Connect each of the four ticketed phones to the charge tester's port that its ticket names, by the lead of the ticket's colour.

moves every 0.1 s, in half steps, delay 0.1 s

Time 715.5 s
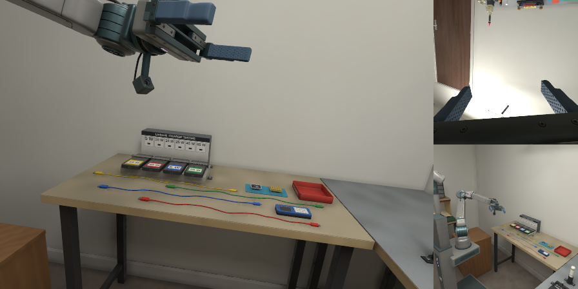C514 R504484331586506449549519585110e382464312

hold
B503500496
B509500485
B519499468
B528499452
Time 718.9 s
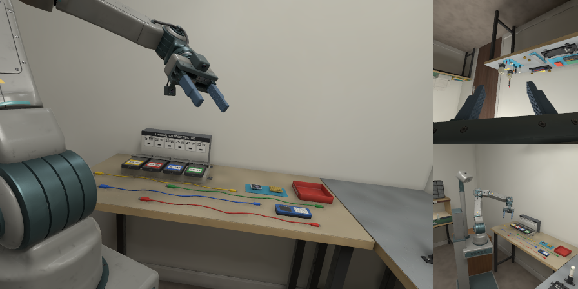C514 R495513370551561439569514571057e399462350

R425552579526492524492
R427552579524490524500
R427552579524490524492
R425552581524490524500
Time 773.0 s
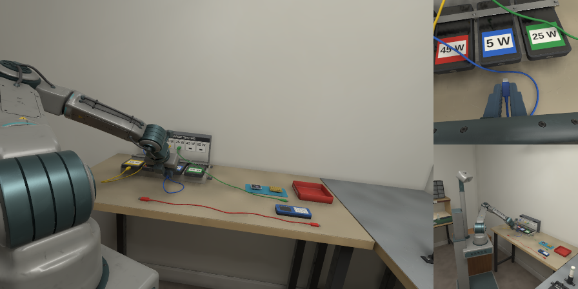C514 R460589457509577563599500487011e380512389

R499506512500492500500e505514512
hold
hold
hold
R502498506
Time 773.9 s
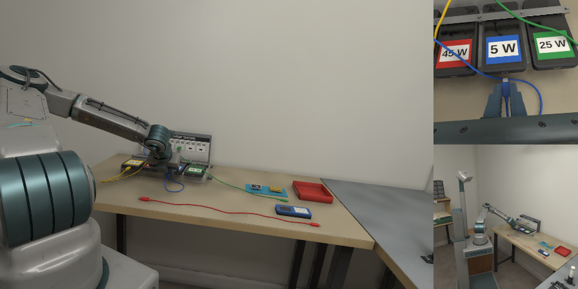C514 R461589461507577564600499490011e381513391

hold
hold
hold
R500500502
R500500504
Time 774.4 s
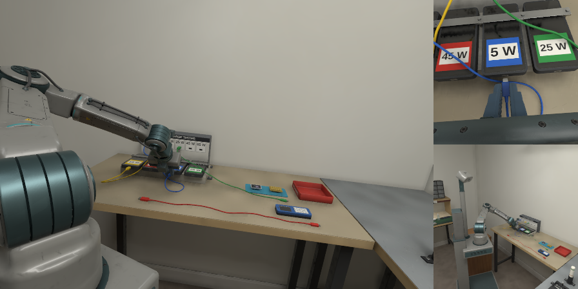C514 R461589462507577564600500490011e381513392

R501500508
R501500510
R503500512
R503500512
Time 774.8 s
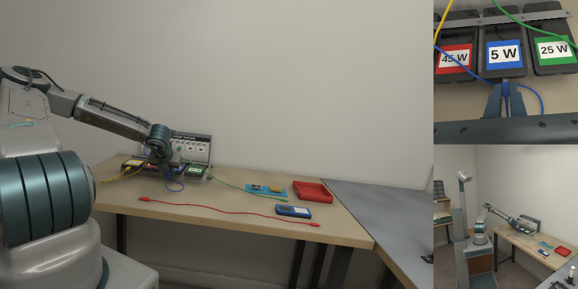C514 R461589463507577563600500490011e382514392

R503500516
R503500520
R501500522
R502500526
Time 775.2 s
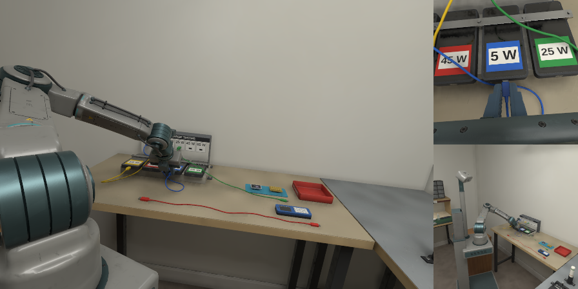C514 R461589464507578562600500490011e383513393

R502500526
R501500520506500500500
hold
hold
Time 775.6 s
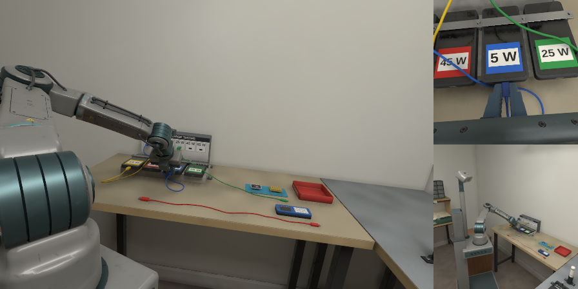C514 R461589465507578562599500490011e383513393

R501500508
R500500498
R500500494
hold
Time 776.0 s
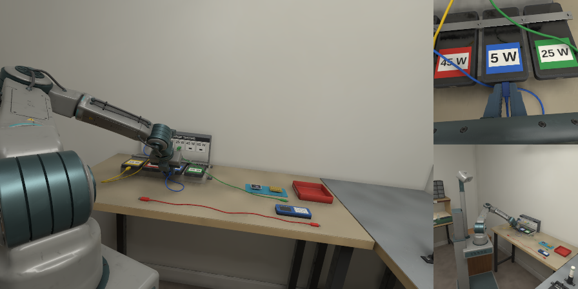C514 R461589465507576564599500490011e382514393

hold
R500500500500500500500
hold
hold
hold
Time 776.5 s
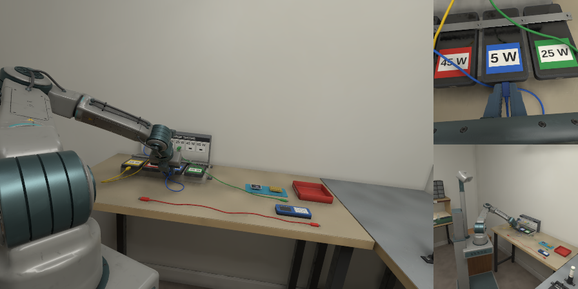C514 R461589465507576564599500490011e382514392

R500500498500500500510
hold
R500498498
R501488490500506500500
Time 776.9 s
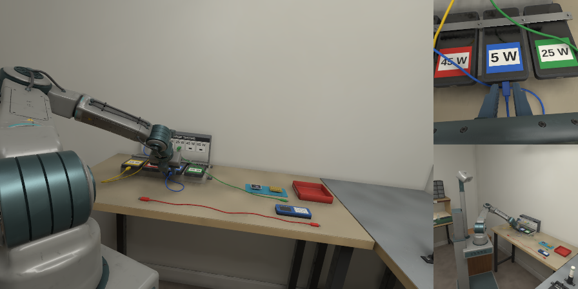C514 R461589465507576564599500490021e382514392

R503474478498514500500
R512462467500524500500
R528460464500532500500
R554472472500536500500
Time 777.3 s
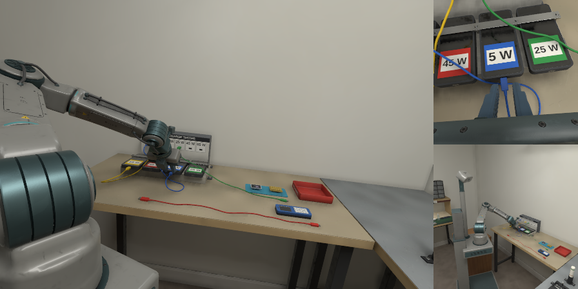C514 R463583460515576563597500478021e379508387

R579486483500538500500e521496517
R596498490500540500500e530508532
R598500491500540500500e539508537
R598500491500538500500e543506537
